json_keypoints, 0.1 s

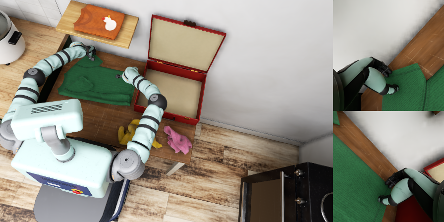R 663 -71 817, 0 0 -100, 100 0 0, 32, tips 13 17 105, 18 62 105, 4 62 105. L 729 224 818, 0 0 -100, -100 0 0, 32, tips 13 -17 105, 18 -62 105, 3 -62 106. Base. Camera -40 -299 2036, 40 -2 -92, 23 -97 12
{"right": {"points": [662.2, -70.9, 936.7, 636.5, -70.7, 816.6, 688.6, -70.7, 816.7], "thumb": [12.7, 17.0, 104.7], "index": [17.8, 61.7, 105.4], "middle": [3.5, 61.8, 105.5]}, "left": {"points": [729.2, 224.6, 937.6, 703.1, 224.4, 817.6, 755.3, 224.4, 817.6], "thumb": [12.7, -17.0, 104.6], "index": [17.9, -61.7, 105.4], "middle": [3.3, -61.9, 105.6]}, "base": [0.0, 0.0, 0.000]}

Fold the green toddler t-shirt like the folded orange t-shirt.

{"right": {"points": [662.3, -70.7, 936.8, 636.4, -70.5, 816.7, 688.9, -70.6, 816.9], "thumb": [12.6, 17.7, 104.7], "index": [17.9, 62.2, 105.4], "middle": [3.5, 61.7, 105.5]}, "left": {"points": [728.4, 224.1, 938.0, 702.1, 223.9, 818.0, 754.4, 223.9, 818.0], "thumb": [12.5, -16.8, 104.6], "index": [17.9, -61.6, 105.4], "middle": [3.2, -62.6, 105.7]}, "base": [-0.1, 0.0, 0.000]}
